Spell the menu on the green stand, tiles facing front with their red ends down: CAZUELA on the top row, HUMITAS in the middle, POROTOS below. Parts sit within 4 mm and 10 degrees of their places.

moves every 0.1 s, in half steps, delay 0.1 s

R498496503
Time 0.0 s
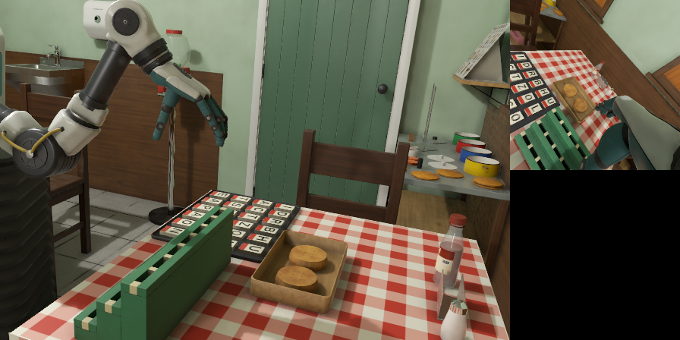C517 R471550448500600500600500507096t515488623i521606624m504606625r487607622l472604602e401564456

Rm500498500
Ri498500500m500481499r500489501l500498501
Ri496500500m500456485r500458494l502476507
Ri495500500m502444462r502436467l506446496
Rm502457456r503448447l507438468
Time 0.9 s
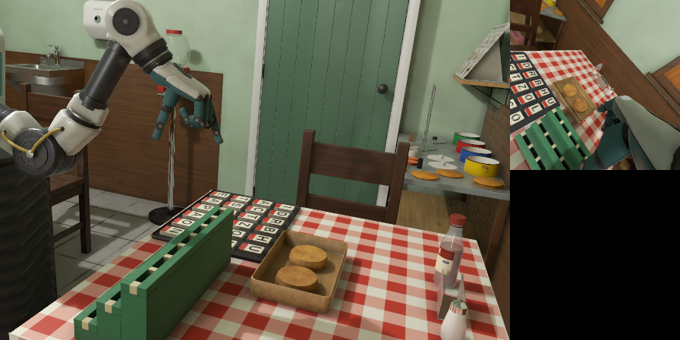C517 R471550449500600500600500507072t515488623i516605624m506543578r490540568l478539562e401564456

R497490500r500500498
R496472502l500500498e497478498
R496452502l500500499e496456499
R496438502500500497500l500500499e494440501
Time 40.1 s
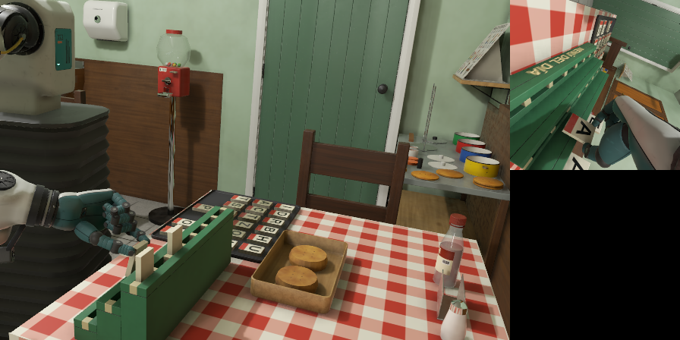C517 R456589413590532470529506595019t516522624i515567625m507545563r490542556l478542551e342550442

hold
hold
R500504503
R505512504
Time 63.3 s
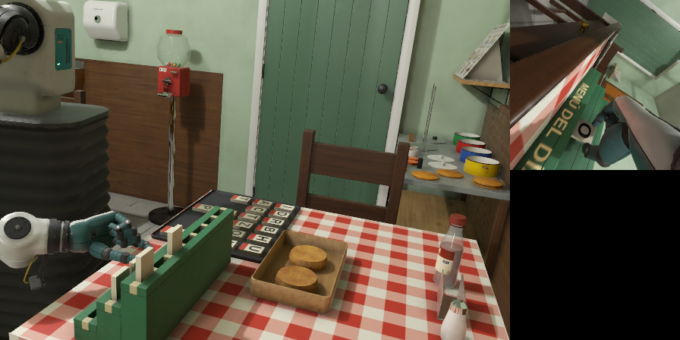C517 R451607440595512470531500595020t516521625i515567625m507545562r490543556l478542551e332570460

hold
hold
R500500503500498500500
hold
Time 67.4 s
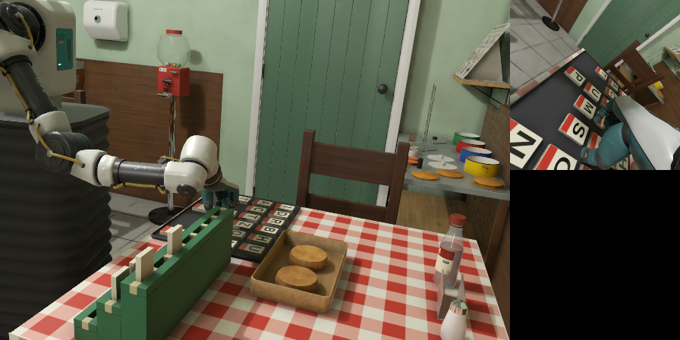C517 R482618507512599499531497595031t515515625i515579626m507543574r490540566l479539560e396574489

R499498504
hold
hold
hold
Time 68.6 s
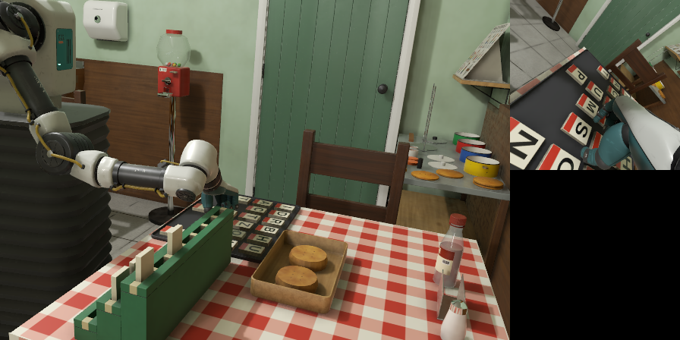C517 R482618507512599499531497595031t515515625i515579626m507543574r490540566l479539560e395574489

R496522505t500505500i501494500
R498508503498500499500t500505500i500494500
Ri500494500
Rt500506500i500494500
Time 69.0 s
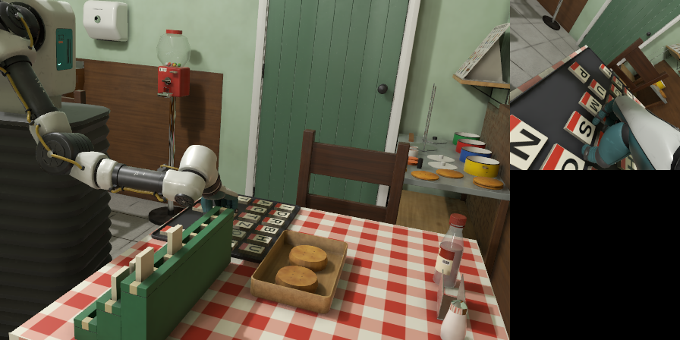C517 R482621508512599498531498595023t515519625i515571626m507543574r490540566l479539560e395574490

Rt500506499i500493499
Ri500495499
Rt501512497i501490497m500500498r500500498l500501498
Rt501519496i502484495m500500497r500500497l501500497
Rt501520495i502483495m500500497
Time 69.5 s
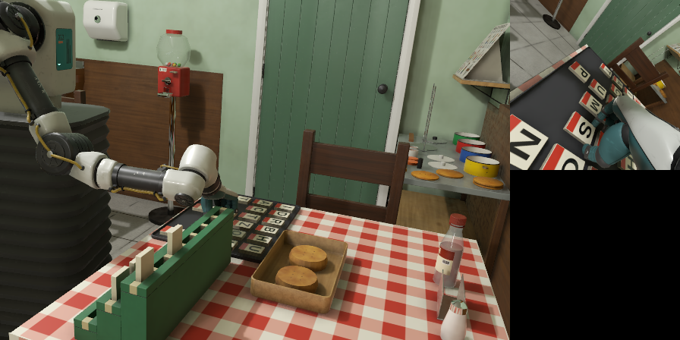C517 R482622508512599498531498595019t515521624i515567625m507543572r490540564l479539558e395574490

R497492500m500500497r500500497l501500497
R497474500498500499500m500500497r500500497
R493454492499498494500t502519496i503483495m500500497l500500498
R486440479499496489500m500500497r500500497l500500498
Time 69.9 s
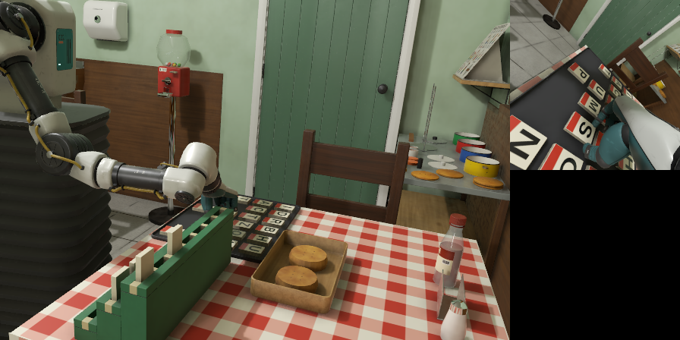C517 R482618507514599498531498595019t515522624i515567625m507543568r490540561l479539555e394574489

R477430462498494480500
R469420448496494472500m500500497r500501497l500501498
R464416442496492469500
R461416439496492466500
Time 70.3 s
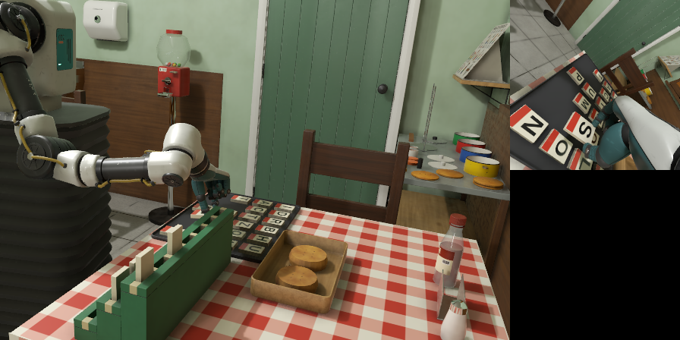C517 R478604498530595497527495596019t515522624i515567625m507543565r490540558l479540553e385575479

R458414440496492466500m500501498r499501498l500501498
R458414440494492465500
R459412442493492467500
R460412444493492467500m500501499r500502499l500501499
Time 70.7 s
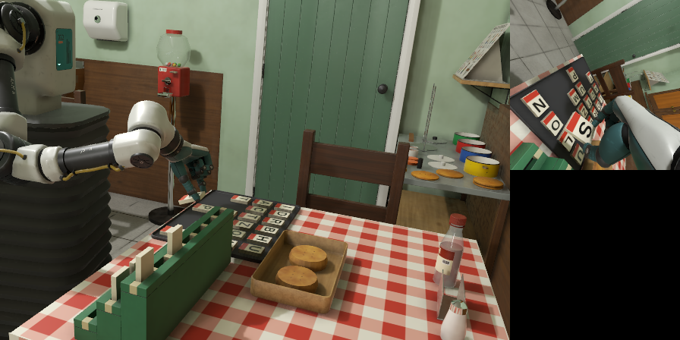C517 R471587486551586495520493598019t515522624i515567625m507544563r490541556l478541551e372570462

R463412446492492468500
R466416449492492471500
R472424458492494474500
R479434466493496477500
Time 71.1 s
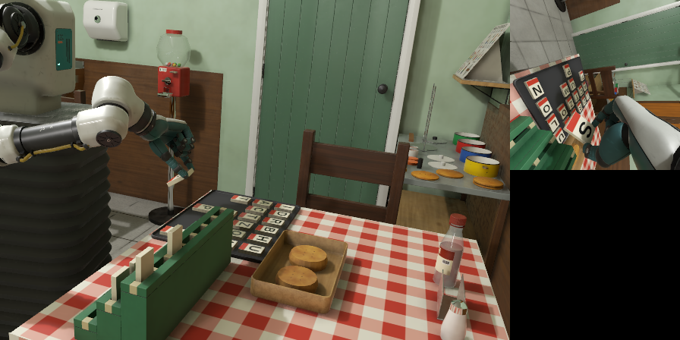C517 R465571476567574495514495599019t515522624i515567625m507545563r490543556l478542551e359556446

R487454477495498484500
R493474489
hold
hold
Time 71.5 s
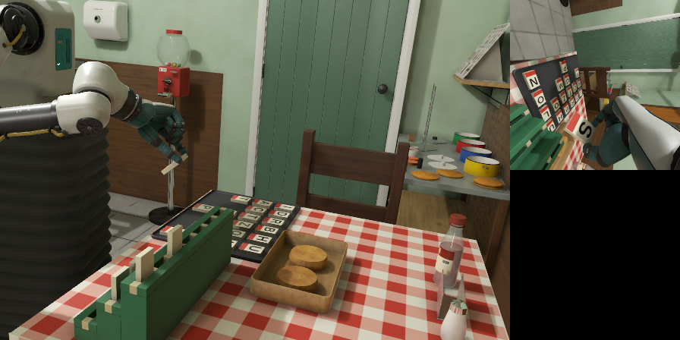C517 R463565473572569494512496599019t515522624i515567625m507545563r490543556l478542551e354548441

hold
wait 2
R500498503
hold
hold
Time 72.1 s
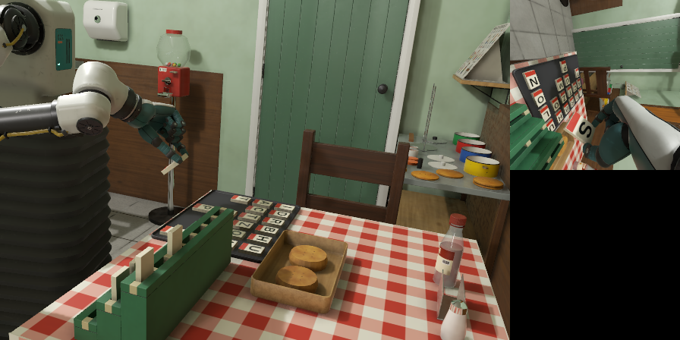C517 R463565473572569494513496599019t515522624i515567625m507545563r490543556l478542551e354549441

hold
B502500497
B509500489
B520501477
B530501465
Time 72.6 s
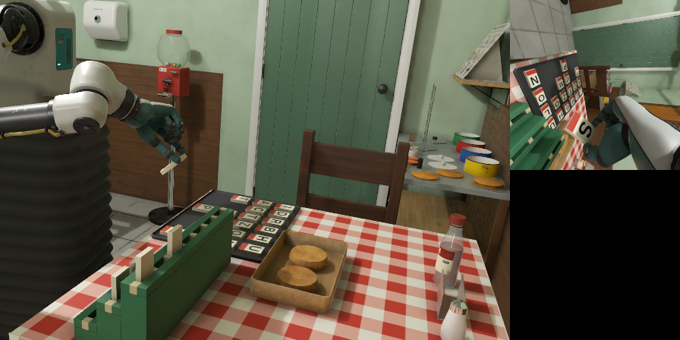C517 R463565469572569491516496599019t515522624i515567625m507545563r490543556l478542551e354549441

B538500456
B543500451
B545500447
B546500446
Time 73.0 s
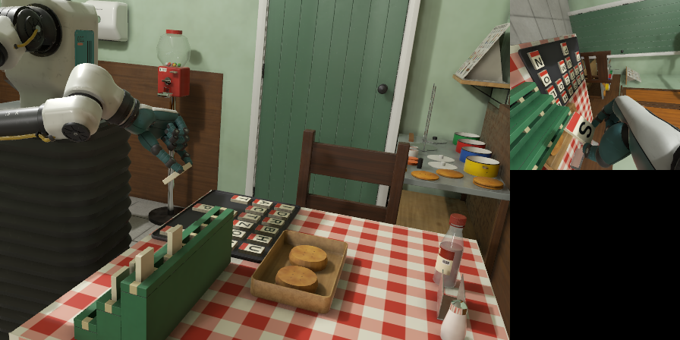C517 R468565451570569481530496595019t515522624i515567625m507545563r490543556l478542551e355549439

B542500449
B537500456
B531500464
B521500475
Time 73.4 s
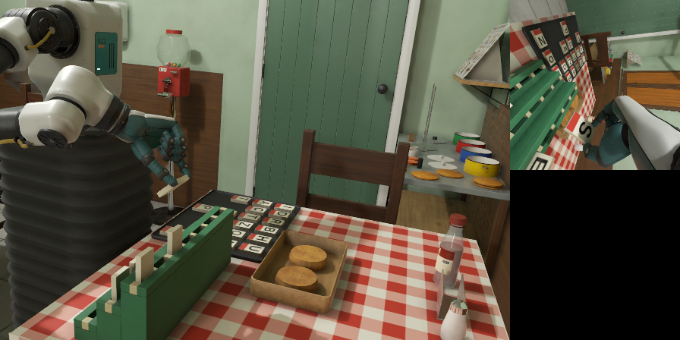C517 R469566435566569472542496591019t515522624i515567625m507545563r490543556l478542551e355548437

B510500487
hold
hold
hold
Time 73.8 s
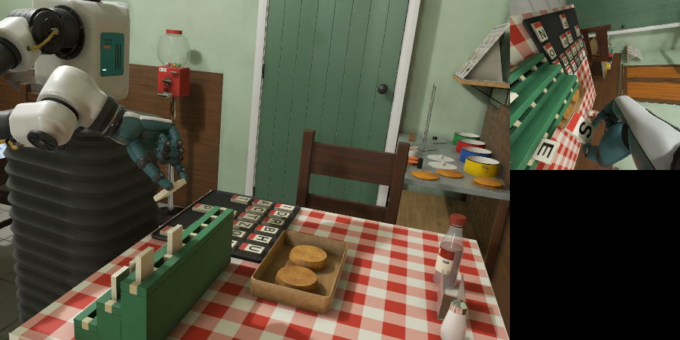C517 R467565432566569471544496590019t515522624i515567625m507545563r490543556l478542551e354548437

hold
hold
hold
hold
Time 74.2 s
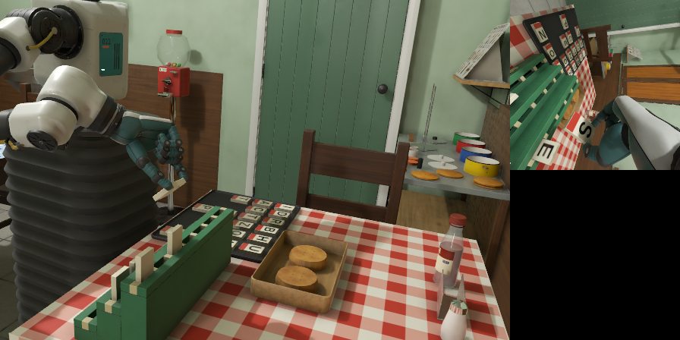C517 R468566432566569471544496590019t515522624i515567625m507545563r490543556l478542551e355549437

hold
R493506492498496496500
R486518479497492490500
R477530467495488486500
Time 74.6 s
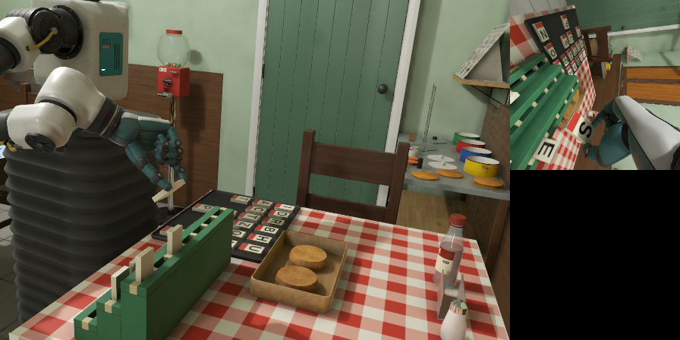C517 R467567430568567472542495591019t515522624i515567625m507545563r490543556l478542551e353548437

R471534462493486482500
R465536460492486481500
R462536461490486480500
R459538461490486480500
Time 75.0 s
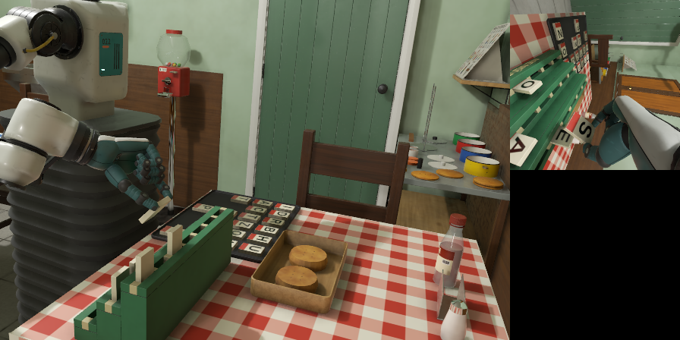C517 R461574422578557476532495594019t515522624i515567625m507545563r490543556l478542551e346545438

R455538460490488477500
R451540462488490476500
R448542462485492473500
R447546464483496469500
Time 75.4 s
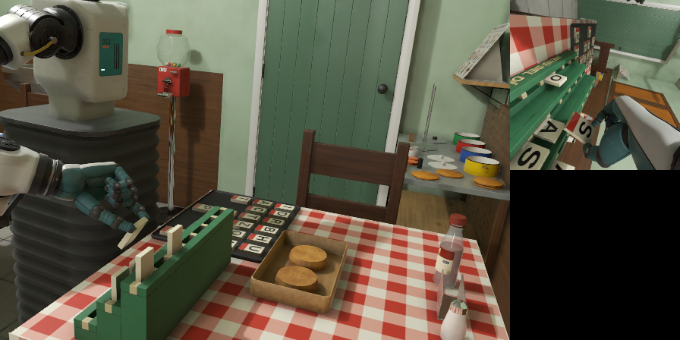C517 R452582414588542479525497597019t515522624i515567625m507545563r490543556l478542551e341545441

R447550467480498467500
R451550472479502468500
R458546475481504470500
R471542482484504475500
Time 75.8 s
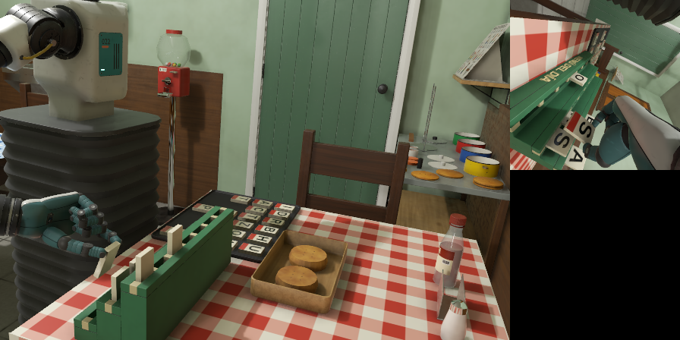C517 R443591408595520475525504597019t515522624i515567625m507545563r490543556l478542551e338552447

R483542487486504482500
R496542492490504490500
R504544495
R506530499
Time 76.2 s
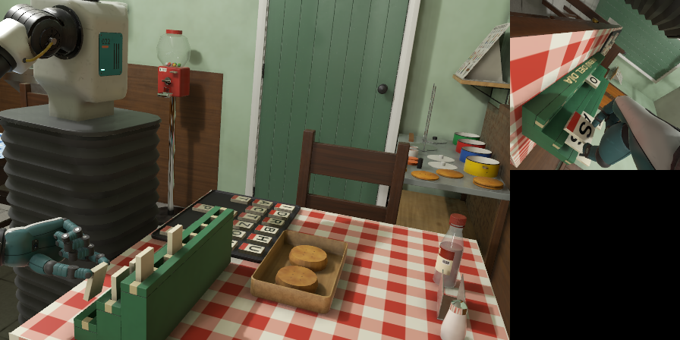C517 R441599405595509471528507596019t515522624i515567625m507545563r490543556l478542551e342562452

R504512501500500500500
R502498501
hold
hold
hold
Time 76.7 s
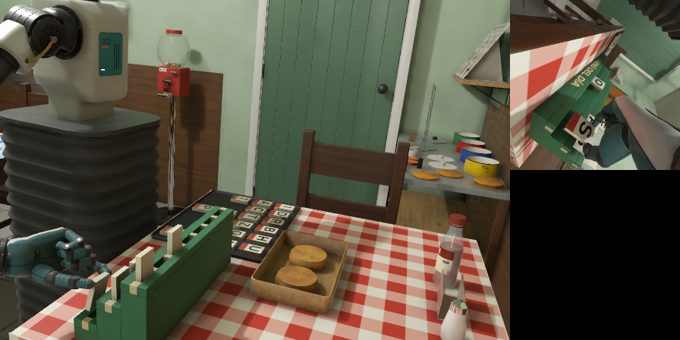C517 R441601405595509471528507596019t515522624i515567625m507545563r490543556l478542551e344564453

R502504501502500501500
R504512501
R510514503
R515510504501500498500
R508506503503500490500
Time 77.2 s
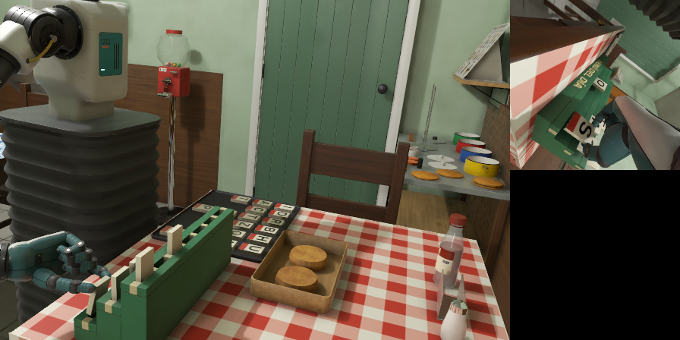C517 R442603405595510471528507596019t515522624i515567625m507545563r490543556l478542551e347566454

R495508504503502482500
R483514502504502485500
R479518504503502492500
R485512503
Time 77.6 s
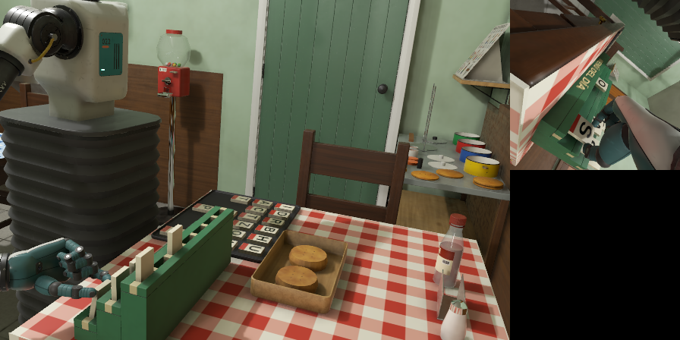C517 R441606405596502471529502596019t515522624i515567625m507545563r490543556l478542551e351570456

hold
hold
R500498503
hold
Rt501509499i501491498
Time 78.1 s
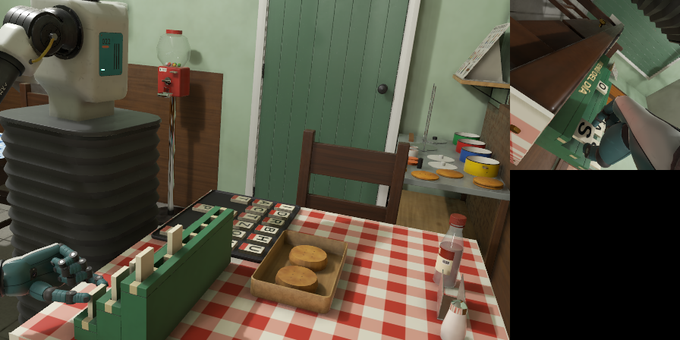C517 R439607405596502471529501596019t515522624i515567625m507545563r490543556l478542551e351570456

R500496503t501500500i501500500
R495492504t500498500i500502500
R491488505t500496500i500504500
R481480508t500492500i500511500m500499503r500499502l500499501
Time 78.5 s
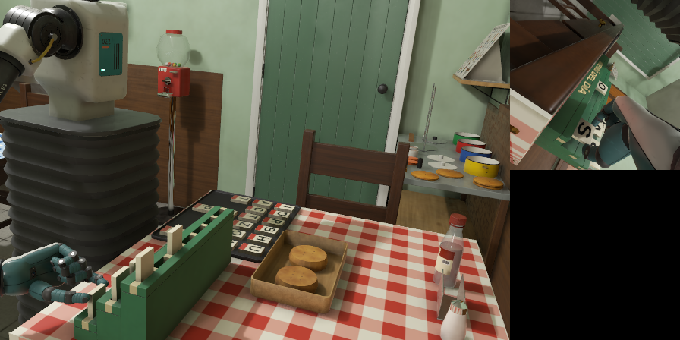C517 R438607406596502470530501596023t515519625i515569626m507545563r490543556l478542551e349569456

R473470512i500510500m500499506r500497503l501497503
R474464518502498501500t500498500i500507500r500498506l500499504
R489464524504494505500m499500506r500499504l501499503
R513462535507490511500i499499500m499500506r500500503l501499506
